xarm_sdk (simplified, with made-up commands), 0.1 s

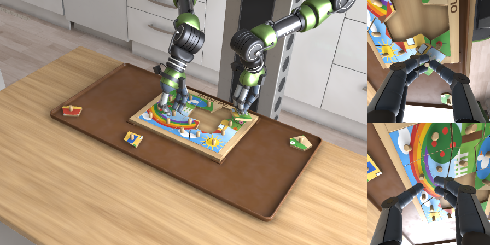R 381 -56 71, -3 2 -100, -99 16 3, 20, tips 0 -19 145, 12 18 147, -12 18 147. L 258 130 82, 18 -7 -98, -94 29 -19, 1, tips 0 10 146, 12 -8 147, -12 -8 147. Base. Camera 1420 594 963, -68 -40 -61, -53 85 4
right.set_servo_cartesian([381.4, -56.1, 71.1, 178.3, 1.0, -99.4])
right.set_gripper_position(136)
right.move_thumb(0.0, -19.0, 145.1)
right.move_index(11.5, 18.2, 146.6)
right.move_middle(-11.5, 18.3, 147.0)
left.set_servo_cartesian([257.9, 130.0, 82.1, -169.0, -0.9, -107.5])
left.set_gripper_position(4)
left.move_thumb(0.0, 10.0, 145.7)
left.move_index(11.5, -7.6, 147.2)
left.move_middle(-11.5, -7.9, 147.2)
base.move(0.0, 0.0, 0.0)

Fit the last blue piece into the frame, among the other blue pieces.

right.set_servo_cartesian([416.2, -139.9, 70.6, 178.9, 0.6, -105.9])
right.set_gripper_position(141)
right.move_thumb(0.0, -19.1, 145.1)
right.move_index(11.5, 18.5, 146.5)
right.move_middle(-11.5, 18.5, 147.0)
left.set_servo_cartesian([268.5, 93.6, 82.7, -173.8, -8.1, -70.1])
left.set_gripper_position(0)
left.move_thumb(0.0, 6.9, 144.7)
left.move_index(11.5, -4.2, 146.3)
left.move_middle(-11.5, -5.0, 146.2)
base.move(0.0, 0.1, 0.0)
